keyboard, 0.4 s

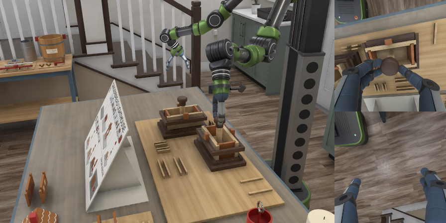R 45 714 2139, 0 100 0, -100 0 -3, 126, tips 0 -75 146, 12 74 147, -12 74 147. L 166 536 1022, 0 100 6, -3 6 -100, 32, tips 0 25 145, 12 -25 146, -12 -23 146. Base. Camera 699, -2 44 90, 100 4 0

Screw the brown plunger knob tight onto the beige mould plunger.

L> e13 x15 thumb 0 3 1 index 0 -2 1 middle 0 -3 1
